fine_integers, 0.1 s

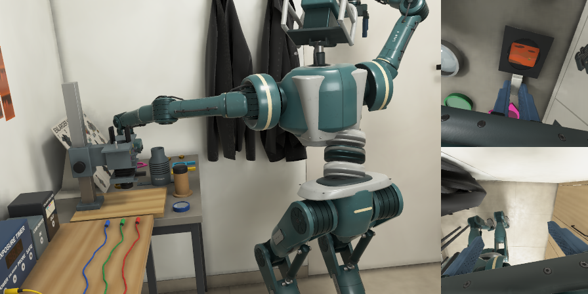R 335 -345 486, 0 0 -100, 0 -100 0, 110. L 520 595 26, 14 -6 -99, 40 92 0, 15. Base. Camera -1202 758 562, 92 -30 -27, -33 -94 -7
33461,-34478,48568,-31415,-23,-3,11000,51974,59485,2591,6145,29240,-512,1478,0,0,0

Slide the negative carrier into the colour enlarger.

33429,-34502,48573,-31412,-22,-9,11000,51419,59109,6529,7010,28874,-669,761,0,0,0
